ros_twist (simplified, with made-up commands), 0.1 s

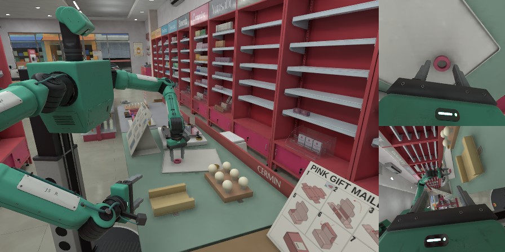R 412 -351 183, 22 96 -16, 0 -16 -99, 74. L 465 205 32, 0 0 -100, -79 -61 0, 59. Base. Camera 646 -1005 618, -8 95 -30, 100 8 -2

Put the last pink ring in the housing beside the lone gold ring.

right_twist: {linear: {x: 0.000, y: 0.000, z: 0.000}, angular: {x: 0.00, y: 0.00, z: 0.00}}
right_gripper: {position: 0.074}
left_twist: {linear: {x: -0.001, y: 0.004, z: -0.049}, angular: {x: 0.00, y: 0.00, z: 0.00}}
left_gripper: {position: 0.059}
cmd_vel: {linear: {x: 0.000, y: 0.000}, angular: {z: 0.00}}
